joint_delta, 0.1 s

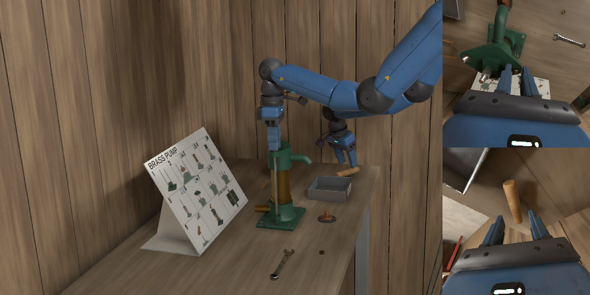R joints 18 18 60 -19 -84 109, 462 -417 847, -20 -28 -94, 82 -57 0, 52. L joints -17 34 72 0 -106 21, 603 54 1041, 0 0 -100, -7 100 0, 22. Torso joints 830. Base. Camera 141 1584 1497, 37 -89 -27, -93 -37 -6

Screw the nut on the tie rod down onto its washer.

L499499504499499790500 B500500500
